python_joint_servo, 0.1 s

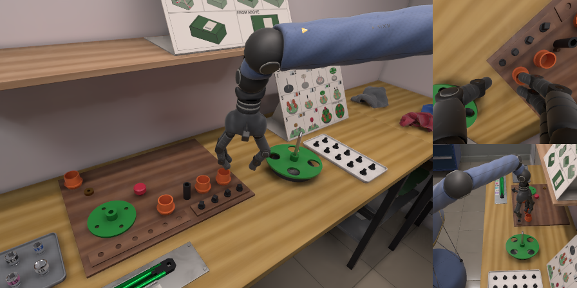R joints 133 20 -119 98 -73 36 112, 762 -62 96, 3 -1 -100, 62 78 0, 52, tips 0 -38 176, 15 37 178, -15 36 178. Torso joints 360. Base. Camera 262 327 574, 71 -43 -55, -48 -87 6
arm.servo_j([2.321, 0.350, -2.080, 1.716, -1.267, 0.624, 1.954])
arm.gripper.move(0.052)
arm.move_thumb(0.000, -0.038, 0.176)
arm.move_index(0.015, 0.037, 0.178)
arm.move_middle(-0.015, 0.036, 0.178)
torso.move(0.360)
base.move(0.000, 0.000, 0.000)

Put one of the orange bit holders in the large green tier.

arm.servo_j([2.281, 0.289, -2.087, 1.619, -1.268, 0.659, 1.939])
